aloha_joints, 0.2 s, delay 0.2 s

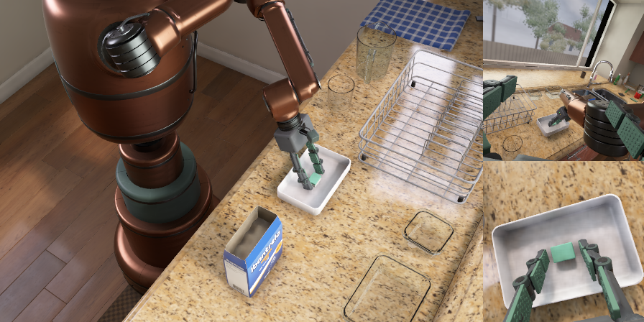R joints 109 -18 136 119 -65 -51 136, 465 -416 30, 28 -28 -92, -71 -70 0, 53. L joints 49 38 -1 105 -68 70 -28, 497 50 496, 8 -99 -7, -100 -8 3, 138. Torso joints 483. Camera 171 -1299 1235, 7 63 -77, 98 -19 -6
[0.850, 0.657, -0.026, 1.837, -1.192, 1.214, -0.484, 1.00, 1.899, -0.315, 2.369, 2.080, -1.126, -0.893, 2.367, 0.39, 0.483]

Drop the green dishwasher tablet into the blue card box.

[0.850, 0.657, -0.026, 1.836, -1.192, 1.214, -0.484, 1.00, 1.900, -0.316, 2.369, 2.079, -1.128, -0.892, 2.369, 0.15, 0.483]
